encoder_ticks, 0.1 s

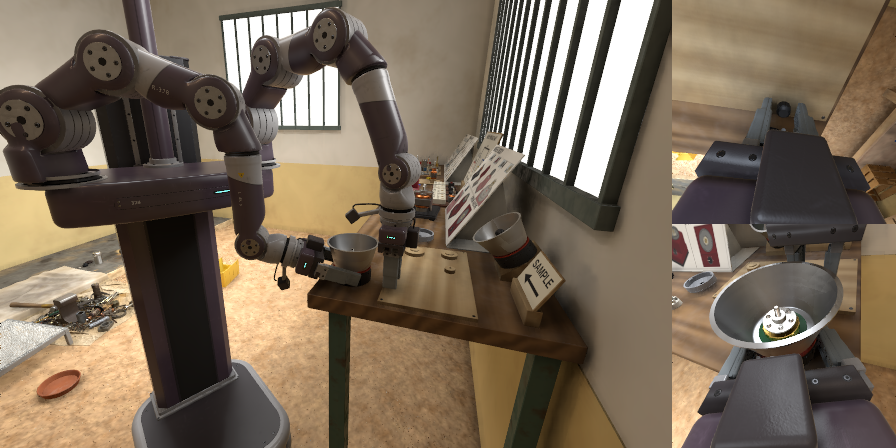R joints -57 57 41 80 2 -69 0, 358 261 22, 53 78 -33, 83 -56 0, 84. L joints 15 39 30 87 -1 24 15, 448 297 25, -1 0 -100, 50 -87 0, 34. Torso joints 713. Base. Camera 808 -161 332, -73 61 -31, 64 77 0
1398,2694,2517,2962,2066,1262,2045,84,2223,2492,2391,3037,2042,2321,2221,34,713,0,0,2048

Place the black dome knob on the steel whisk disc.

1398,2694,2516,2963,2065,1264,2045,74,2223,2500,2393,3033,2041,2315,2220,34,713,0,0,2048
